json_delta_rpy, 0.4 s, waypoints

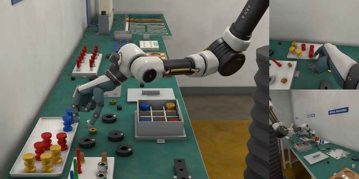R 506 -394 95, 38 32 -87, 68 -73 3, 17, tips 15 24 124, 15 70 125, 6 44 74, -10 40 66, -21 39 59. Base. Camera 877 531 551, -47 -81 -35, -86 50 0

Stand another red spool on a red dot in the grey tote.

{"arm": {"position": {"x": 136.2, "y": -9.7, "z": -9.3}, "rotation": {"roll": -2.6, "pitch": 2.7, "yaw": 15.7}, "thumb": {"thumb_x": 0.1, "thumb_y": -0.2, "thumb_z": 0.0}, "index": {"index_x": -0.3, "index_y": -0.6, "index_z": -0.1}, "middle": {"middle_x": 0.0, "middle_y": 0.2, "middle_z": 0.4}, "ring": {"ring_x": 0.0, "ring_y": 0.1, "ring_z": -0.5}, "little": {"little_x": 0.4, "little_y": 0.1, "little_z": -0.4}}, "base": {"forward": -0.1, "left": -0.1, "turn_left": 0.0}}
